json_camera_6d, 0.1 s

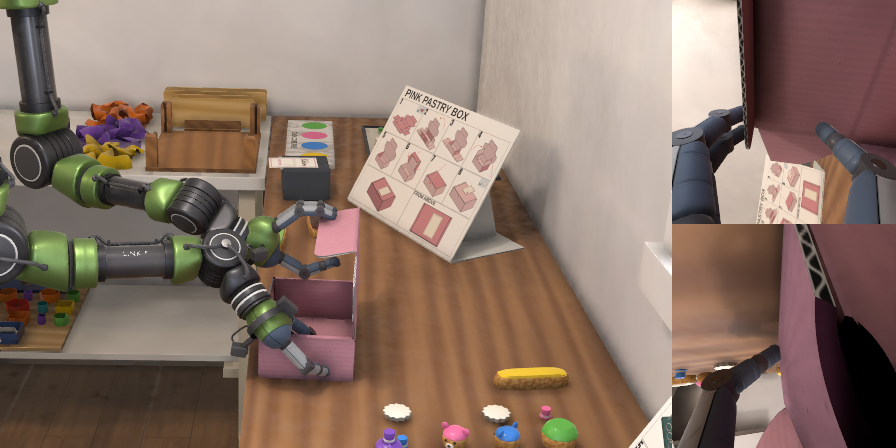R -23 226 1665, 68 64 36, -9 -41 91, 3, tips 0 -10 143, 12 11 145, -12 10 145. L -11 25 1782, 100 -5 -4, 6 93 35, 71, tips 0 43 145, 12 -45 147, -12 -45 147. Base. Camera 1690, 3 -93 -36
{"right": {"position": [-0.023, 0.226, 1.665], "rotation": [-0.726, 0.649, 0.227, -0.086, -0.414, 0.906], "gripper": 0.003, "thumb": [0.000, -0.010, 0.143], "index": [0.012, 0.011, 0.145], "middle": [-0.012, 0.010, 0.145]}, "left": {"position": [-0.011, 0.025, 1.782], "rotation": [-0.023, 0.356, -0.934, 0.063, 0.933, 0.354], "gripper": 0.071, "thumb": [0.000, 0.043, 0.145], "index": [0.012, -0.045, 0.147], "middle": [-0.012, -0.045, 0.147]}, "base": [0.000, 0.000, 0.000]}

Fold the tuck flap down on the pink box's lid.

{"right": {"position": [-0.025, 0.240, 1.669], "rotation": [-0.742, 0.634, 0.219, -0.086, -0.413, 0.907], "gripper": 0.000, "thumb": [0.000, 0.007, 0.135], "index": [0.012, -0.003, 0.140], "middle": [-0.012, -0.004, 0.140]}, "left": {"position": [-0.003, 0.051, 1.791], "rotation": [-0.022, 0.353, -0.935, -0.107, 0.929, 0.353], "gripper": 0.055, "thumb": [0.000, 0.043, 0.145], "index": [0.012, -0.038, 0.147], "middle": [-0.012, -0.039, 0.147]}, "base": [0.000, 0.000, 0.000]}
